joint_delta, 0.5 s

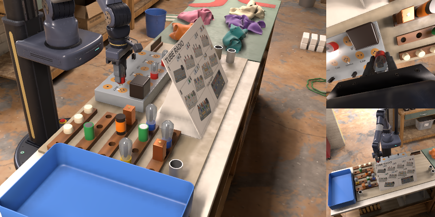R joints 25 39 84 1 57 -31, 490 -196 139, 0 1 -100, 11 -99 -1, 31. Torso joints 513. Base. Camera 1097 -1101 750, -36 74 -57, 89 46 4

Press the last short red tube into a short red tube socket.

R360433598503469637469
